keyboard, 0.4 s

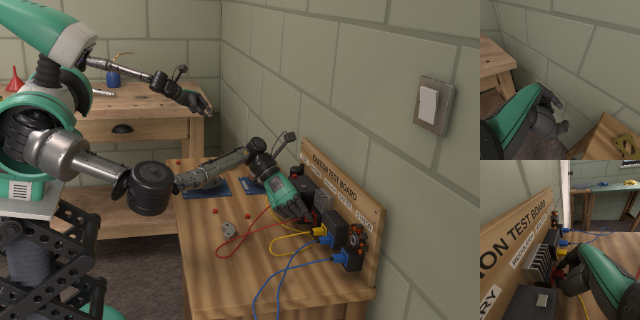R 193 543 1027, 66 75 4, 7 0 -100, 2, tips 9 36 122, 15 61 126, 7 45 63, -10 43 56, -22 42 50. L -113 455 1670, 67 71 -22, -31 0 -95, 15, tips 14 -26 124, 15 -68 125, 7 -43 74, -10 -41 66, -22 -39 60. Base. Camera 598, 1 36 93, 100 -3 0

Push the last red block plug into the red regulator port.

R> a1 f5 w1 i1 l11 x2
